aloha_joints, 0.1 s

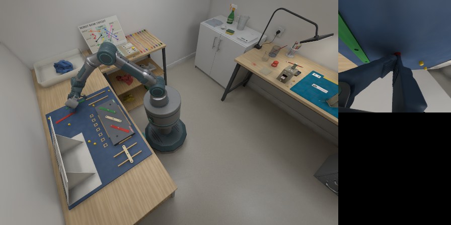R joints 33 37 95 63 34 -73, 680 -279 868, 65 17 -74, 7 96 28, 0. Torso joints 48. Base. Camera 399 710 1778, -31 -47 -83, -82 58 -2
[0.580, 0.647, 1.650, 1.094, 0.592, -1.268, 0.00, 0.048, 0.000, 0.000, 0.000]

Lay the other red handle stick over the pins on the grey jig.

[0.583, 0.651, 1.645, 1.095, 0.594, -1.269, 0.00, 0.048, 0.000, 0.000, 0.000]
